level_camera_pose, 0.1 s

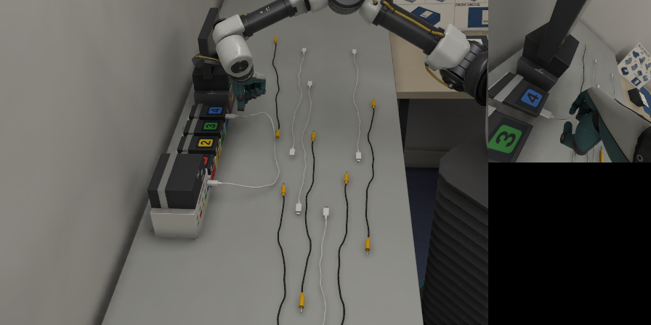R -70 890 1378, -1 100 -9, 25 9 96, 7, tips 18 31 106, 18 63 108, 6 44 74, -10 40 66, -22 39 60. Base. Camera 1815, -5 62 79, 100 8 0
R482722594499600491525509596007t500500500i500500500m500500500r500500500l500500500 B500500500

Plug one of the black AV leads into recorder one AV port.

R483722593499600492519508598007t500500501i500500501
